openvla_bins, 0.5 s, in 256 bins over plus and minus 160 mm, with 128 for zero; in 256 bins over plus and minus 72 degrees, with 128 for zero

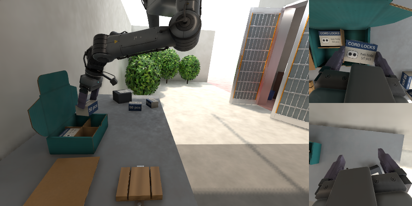R -364 -254 970, -53 85 8, -37 -31 87, 94. L -301 -5 650, -35 87 35, 13 -32 94, 83. Base. Camera 362, 5 -95 -32

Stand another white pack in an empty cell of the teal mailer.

128 128 128 128 128 128 255 100 135 115 129 112 122 219 128 128 128
